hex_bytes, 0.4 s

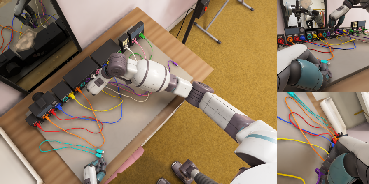R -233 1010 361, -32 90 29, -71 -3 -71, 0, tips 19 45 153, 25 69 156, 9 56 79. L -188 1101 -30, 29 82 49, 53 29 -80, 0, tips 46 -81 125, 29 -56 79, 8 -50 80. Base. Camera 1095, 0 95 31, 100 0 0

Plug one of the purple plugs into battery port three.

7A27FC936800800800FFF7F47E18167F982581B800800800800800800800800800FFF800800800800800800800800800800800800
